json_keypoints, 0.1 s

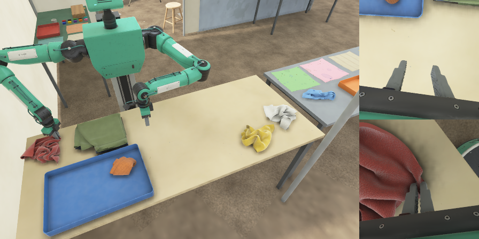R 266 -504 795, 0 0 -100, -86 51 0, 5. L 526 54 999, -1 0 -100, -100 7 1, 45. Base. Camera 1391 -37 1870, -66 22 -72, 33 94 -2
{"right": {"points": [266.5, -503.0, 915.2, 277.0, -510.2, 795.2, 255.1, -497.1, 795.3]}, "left": {"points": [526.3, 54.0, 1118.7, 493.2, 56.4, 998.9, 557.9, 51.8, 998.4]}, "base": [0.0, 0.0, 0.000]}

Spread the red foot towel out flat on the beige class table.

{"right": {"points": [266.2, -503.5, 912.2, 274.2, -509.1, 792.2, 257.1, -498.8, 792.3]}, "left": {"points": [526.4, 53.3, 1118.6, 493.2, 55.7, 998.9, 557.9, 51.1, 998.4]}, "base": [0.1, -0.2, 0.000]}
